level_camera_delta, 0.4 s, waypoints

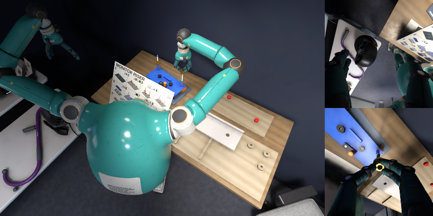R 100 827 800, 4 100 1, 99 -4 12, 8, tips 0 -14 145, 12 11 146, -12 12 146. L -534 659 748, 0 100 -1, 99 -1 -14, 126, tips 0 75 145, 12 -74 147, -12 -74 147. Base. Camera 1876, -2 84 54, 100 3 0

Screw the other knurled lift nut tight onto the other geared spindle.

R499508500500500500492t500512495i500492497m500491497 L500500500 B500500500
